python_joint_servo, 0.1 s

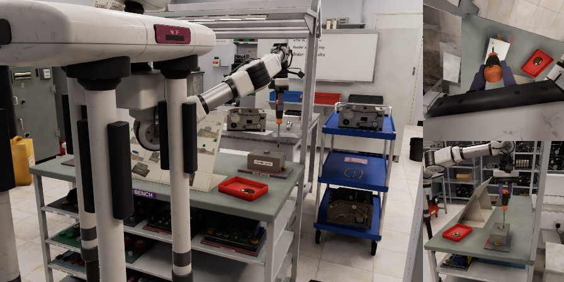R joints 49 115 -96 54 112 -100 68, 835 -233 280, 0 -3 -100, -89 -45 2, 31. Torso joints 661. Base. Camera -629 -561 514, 89 38 -25, 40 -92 1
arm.servo_j([0.859, 2.003, -1.679, 0.940, 1.951, -1.743, 1.194])
arm.gripper.move(0.031)
torso.move(0.661)
base.move(0.000, 0.000, 0.000)

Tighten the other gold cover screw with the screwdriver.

arm.servo_j([0.894, 1.997, -1.627, 1.020, 1.938, -1.741, 0.798])
arm.gripper.move(0.022)
